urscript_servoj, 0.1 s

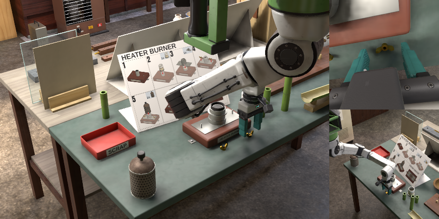R joints -27 53 100 101 -52 -88 -78, 645 -227 34, -1 0 -100, 2 -100 0, 63. Torso joints 496. Base. Camera -251 776 911, 70 -49 -51, -59 -81 -3
servoj([-0.4773, 0.9284, 1.7473, 1.7569, -0.9139, -1.5420, -1.3664])
rq_move(84)
set_torso([0.496])
set_base([0.000, 0.000, 0.0000])

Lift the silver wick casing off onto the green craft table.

servoj([-0.5145, 0.9764, 1.7020, 1.8329, -0.9696, -1.6109, -1.3656])
rq_move(50)
set_base([0.000, 0.000, 0.0002])
